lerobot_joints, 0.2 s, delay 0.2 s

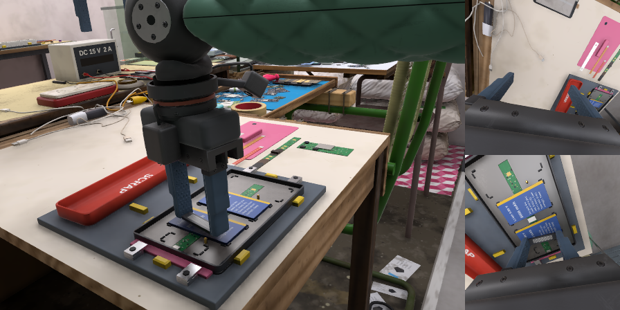R joints 87 25 -90 124 87 -92 117, 537 58 37, -1 -3 -100, -30 -95 3, 53. L joints 107 59 -94 99 100 -99 40, 778 399 235, 0 0 -100, 0 -100 0, 110. Torso joints 463. Camera 239 -161 253, 80 46 -37, 48 -88 -6
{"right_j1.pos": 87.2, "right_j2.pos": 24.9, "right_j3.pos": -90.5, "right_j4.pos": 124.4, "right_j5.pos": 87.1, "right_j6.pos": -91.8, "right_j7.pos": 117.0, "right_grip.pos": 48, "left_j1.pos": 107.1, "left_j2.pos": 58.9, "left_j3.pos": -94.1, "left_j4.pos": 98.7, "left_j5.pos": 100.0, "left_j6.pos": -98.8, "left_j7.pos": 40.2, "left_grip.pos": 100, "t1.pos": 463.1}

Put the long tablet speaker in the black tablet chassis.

{"right_j1.pos": 87.5, "right_j2.pos": 24.9, "right_j3.pos": -90.1, "right_j4.pos": 125.7, "right_j5.pos": 87.4, "right_j6.pos": -91.4, "right_j7.pos": 114.2, "right_grip.pos": 43, "left_j1.pos": 107.1, "left_j2.pos": 58.9, "left_j3.pos": -94.1, "left_j4.pos": 98.7, "left_j5.pos": 100.0, "left_j6.pos": -98.8, "left_j7.pos": 40.2, "left_grip.pos": 100, "t1.pos": 463.0}
